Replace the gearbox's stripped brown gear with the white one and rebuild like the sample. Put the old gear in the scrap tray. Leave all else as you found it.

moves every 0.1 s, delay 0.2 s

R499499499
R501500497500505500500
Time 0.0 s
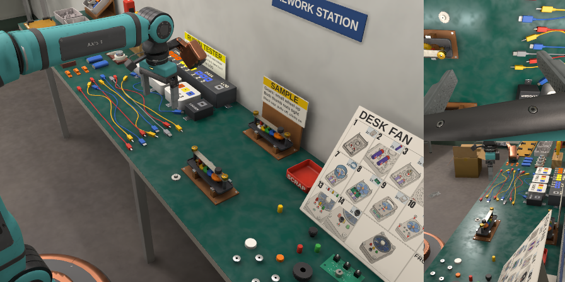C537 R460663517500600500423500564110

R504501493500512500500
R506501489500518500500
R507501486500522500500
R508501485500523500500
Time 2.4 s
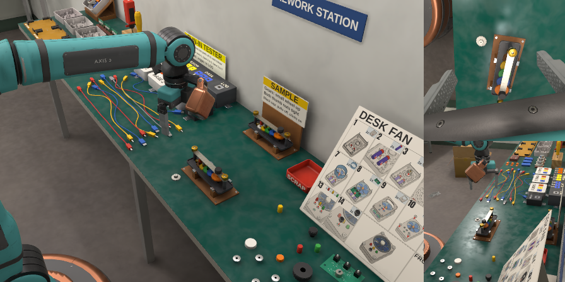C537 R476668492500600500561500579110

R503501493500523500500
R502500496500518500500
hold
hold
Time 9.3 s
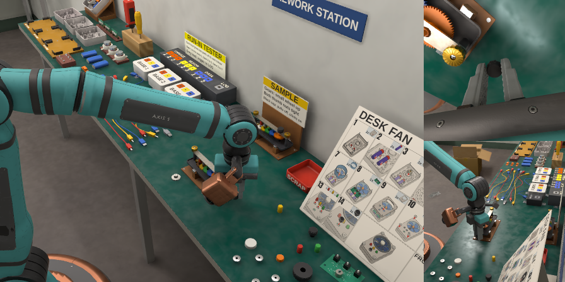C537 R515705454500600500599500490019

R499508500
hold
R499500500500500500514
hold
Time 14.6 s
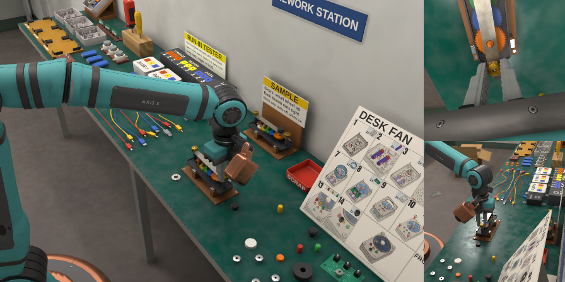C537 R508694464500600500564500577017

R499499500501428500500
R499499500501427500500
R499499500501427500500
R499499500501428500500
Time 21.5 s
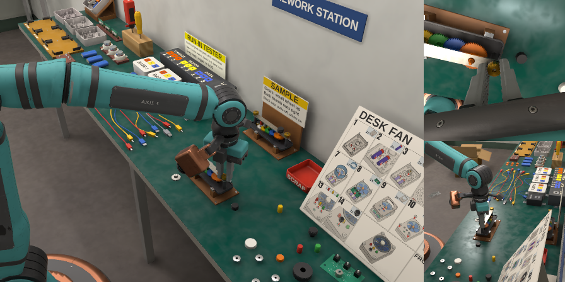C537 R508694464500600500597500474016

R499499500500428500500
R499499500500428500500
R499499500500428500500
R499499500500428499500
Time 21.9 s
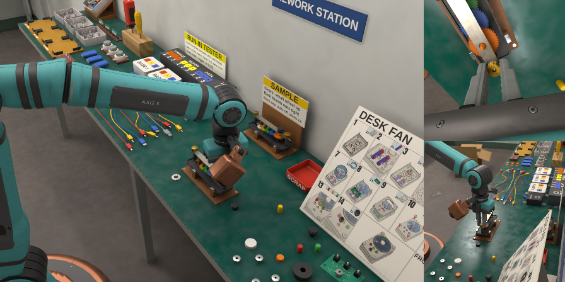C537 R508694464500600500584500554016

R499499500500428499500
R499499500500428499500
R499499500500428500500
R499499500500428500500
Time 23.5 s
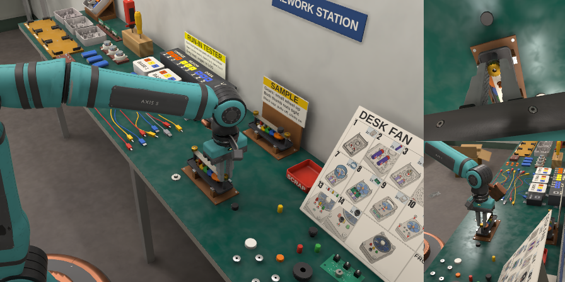C537 R508693464500600500429500430016

R499499500500440500500
R499499500500462500500
hold
hold
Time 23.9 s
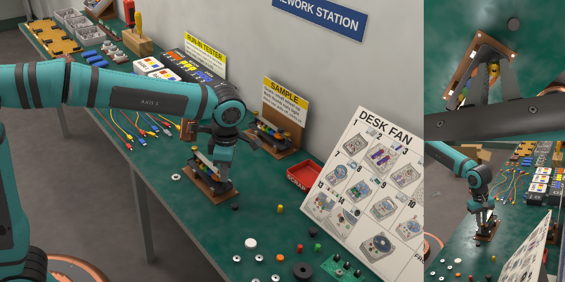C537 R508693464500600500498500400016

hold
hold
R499499500500500500511
hold
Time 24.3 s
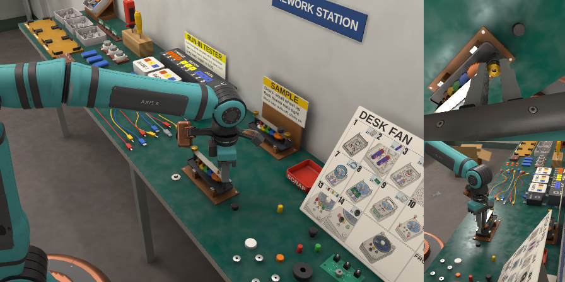C537 R508693464500600500506500400016

hold
hold
R499498500500504500500
R499498500500523500500
R499498500500546500500
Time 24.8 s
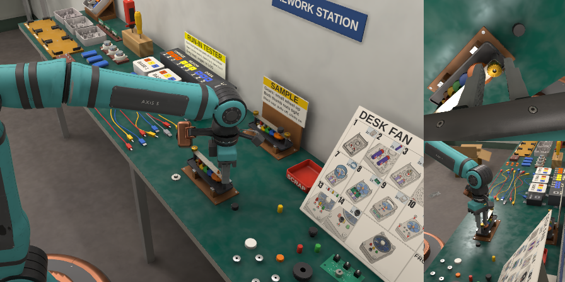C537 R508694465500600500506500400027

R498499500500563500500
R498499500500570500500
R499499500500572500500
R499498500500572500500
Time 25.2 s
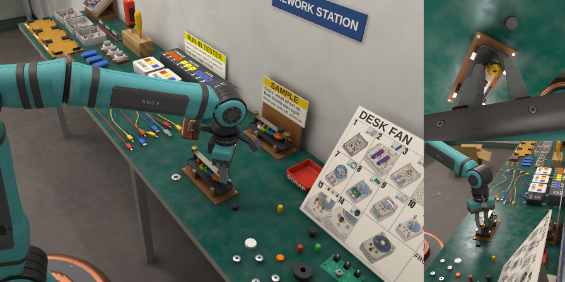C537 R508694465500600500457500410027

R499498500500572499500
R499498500500572499500
R499498500500572499500
R499499500500572500500
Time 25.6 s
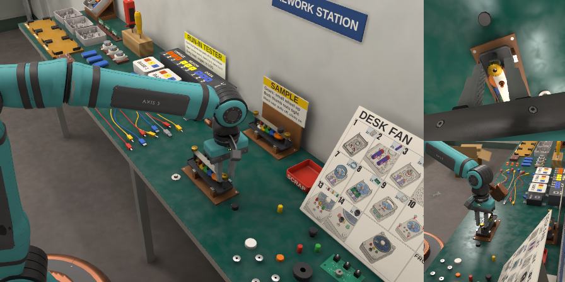C537 R508693465500600500404500472027

R498499499500572500500
R498499499500572499500
R498498500500572499500
R499498500500572499500
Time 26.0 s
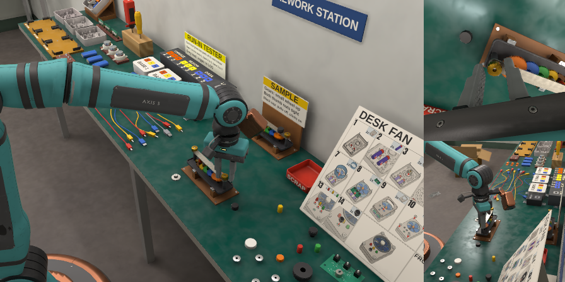C537 R508694464499600500415499552027

R499499500500572500500
R499499500500572500500
R499499500499572500500
R499498500499572500500
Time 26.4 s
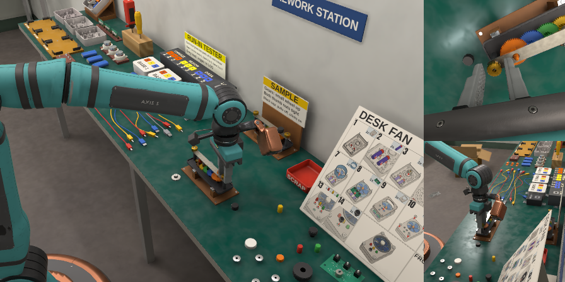C537 R508693464500600501482499598027

R499498500499572500500
R499499500500573500500
R499499500500573500500
R498499500500572500500
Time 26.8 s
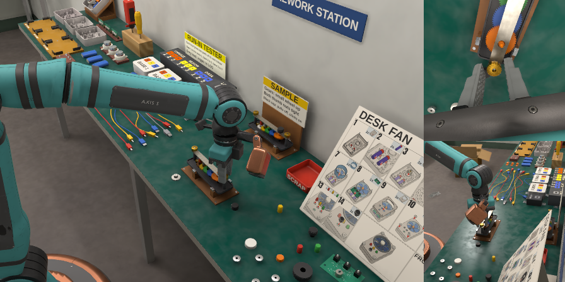C537 R508693464500600500561500579027

R498498500500572500500
R498498500500572500500
R499499500500572500500
R499499500500572501500
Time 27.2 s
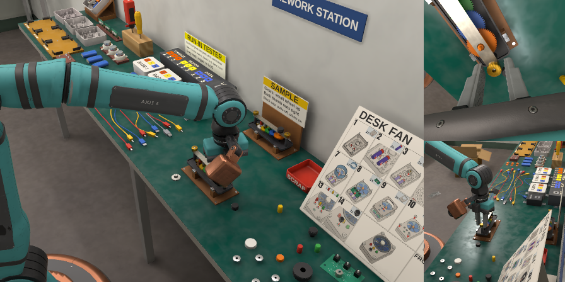C537 R508693464501600500600499508027

R499499500500572501500
R499499500500568500500
R499499500500549500500
hold
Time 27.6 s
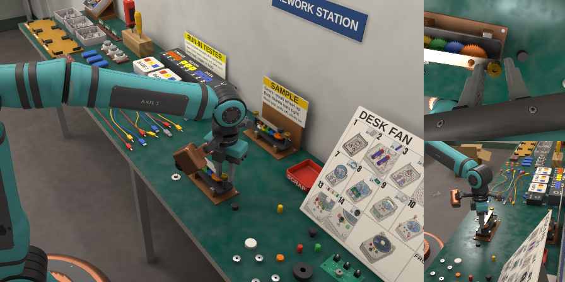C537 R508694465500600500572500431027

hold
R499498500501502500473
hold
hold
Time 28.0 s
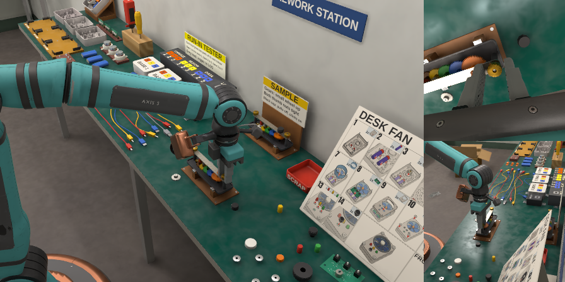C537 R508694465500600500546500411023

hold
R499498500500496500500
R499498500500476500500
R499498500500454500500
R499498500500437500500
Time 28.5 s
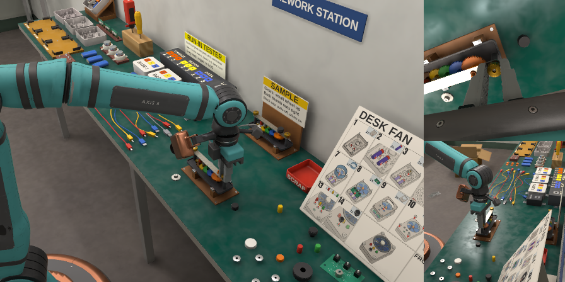C537 R508694465500600500548500412017

R499498500500430500500
R499498500500429500500
R499498500500428500500
R499498500500428500500
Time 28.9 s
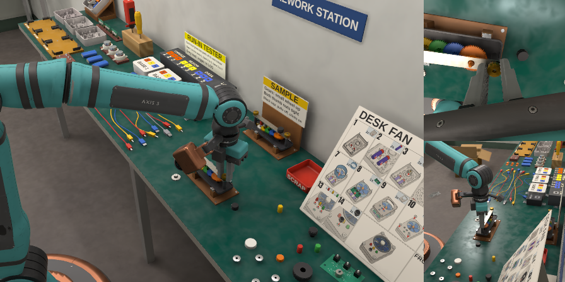C537 R508694465500600500593500464017

R499498500500428500500
R499498500500428500500
R499498500500428500500
R499498500500428500500
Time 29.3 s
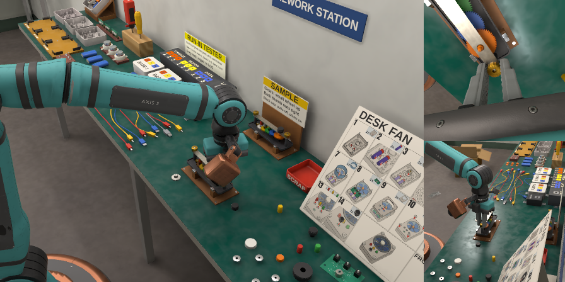C537 R508694465500600500589500545017

R499498500500428500500
R499498500500428500500
R499498500500428500500
R499498500500428500500
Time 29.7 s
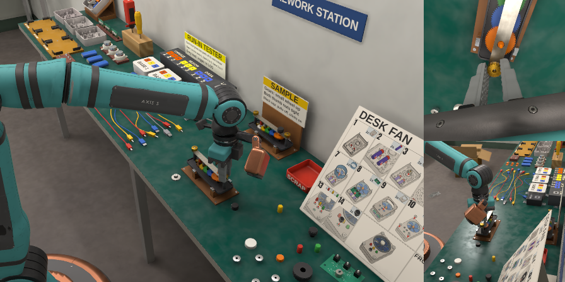C537 R508694464500600500527500596017

R499498500500428500500
R499498500500427500500
R499498500500427500500
R499498500500428500500
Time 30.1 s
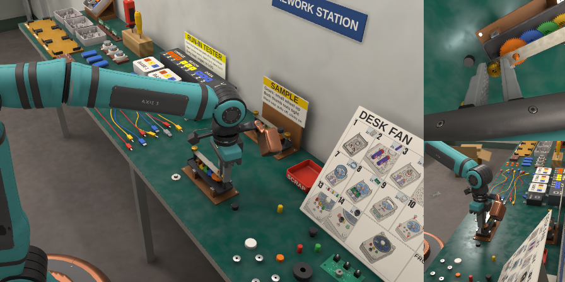C537 R508694464500600500446500584017

R499498500500428500500
R499498500500428500500
R499498500500428500500
R499498500500428500500
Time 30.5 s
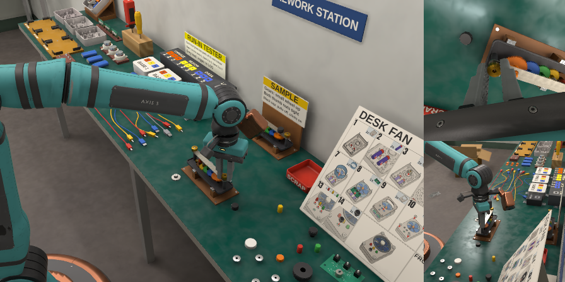C537 R508693464500600500401500516017

R499498500500428500500
R499498500500428500500
R499498500500428500500
R499498500500428500500
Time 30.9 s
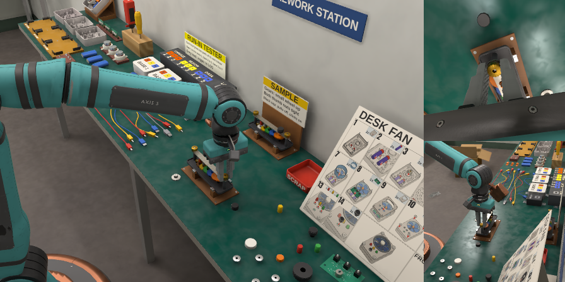C537 R508693464500600500422500438017

R499498500500432500500
R499498500500451500500
hold
R499498500500491500500
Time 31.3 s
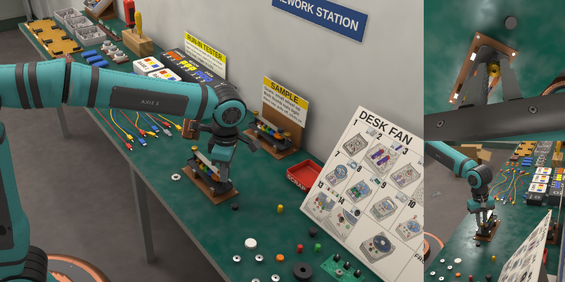C537 R508693464500600500491500400017

hold
hold
hold
hold
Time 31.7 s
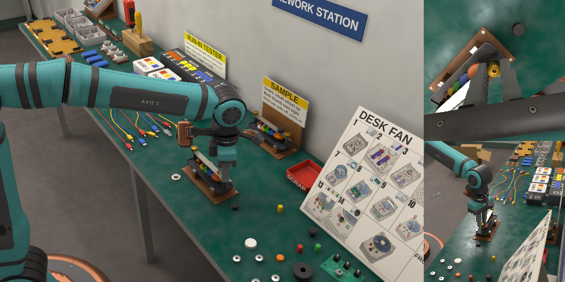C537 R508693464500600500506500400017

R499498500500500500510
hold
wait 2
R498499500500504500500
R498499500500523500500
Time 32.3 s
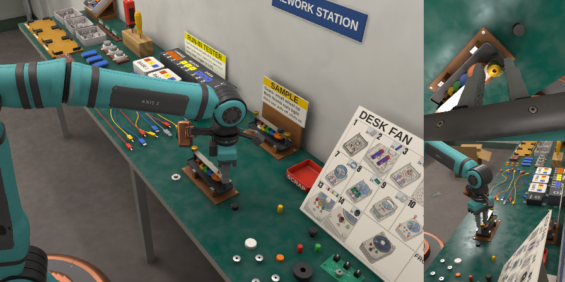C537 R508693464500600500506500400027

R498499500500546500500
R499498500500563500500
R499498500500570500500
R499498500500572500500
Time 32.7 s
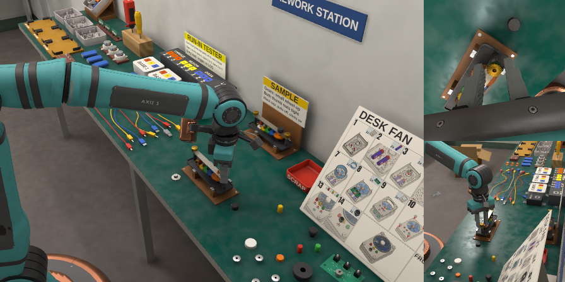C537 R508693465500600500466500406027

R499499500500572500500
R499499500500572500500
R499499500500572499500
R498498500500572499500
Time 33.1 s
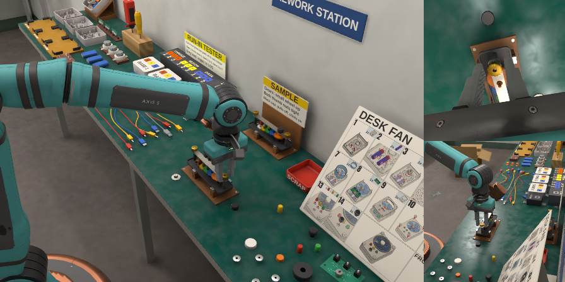C537 R508693465499600500407499462027

R498498500500572499500
R498498500500572499500
R499499499500572500500
R499499499500572500500
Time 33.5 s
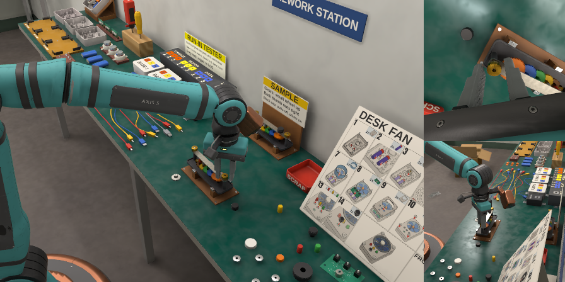C537 R508693465500600500410500543027

R499499500500572500500
R499499500499572500500
R499498500499572500500
R499498500499572500500
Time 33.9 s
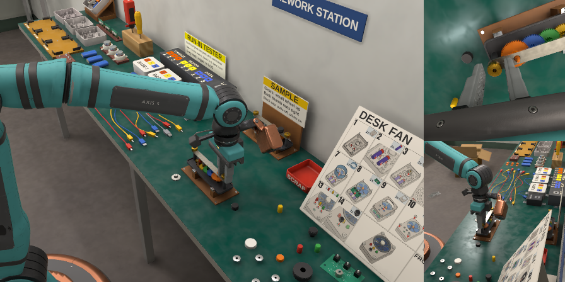C537 R508693464500600500472499596027

R499498500500572499500
R499499500500572499500
R498499500500572500500
R498499500500572501500
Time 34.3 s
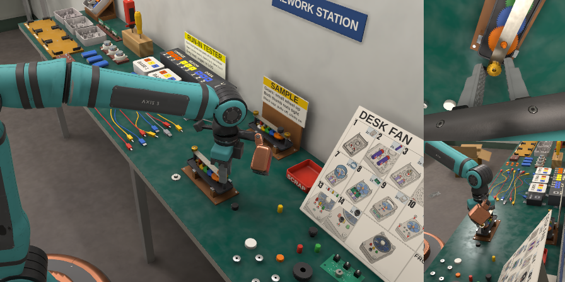C537 R508693464500600500552499585027

R499499500500572501500
R499499500499572500500
R499499500499572500500
R499498500500572500500
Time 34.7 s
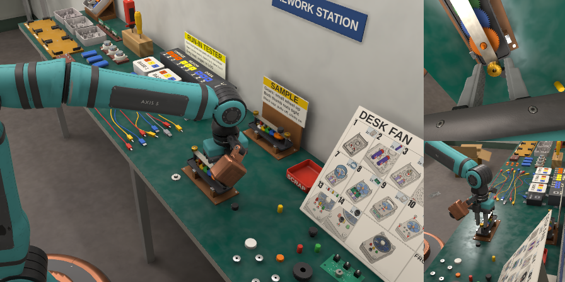C537 R508693464500600500598500518027

R499498500500572500500
R499498500500572500500
R499499500500568501500
R499499500501549500500
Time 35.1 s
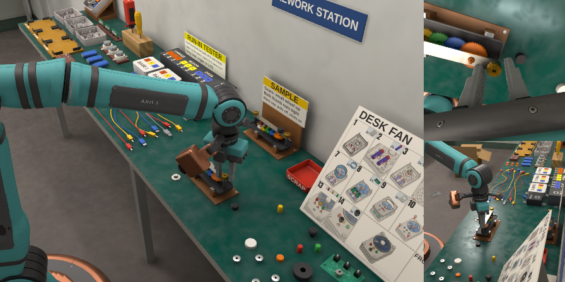C537 R508693465500600500579499439027

R499499500501527500500
hold
R498498500500502500473
hold
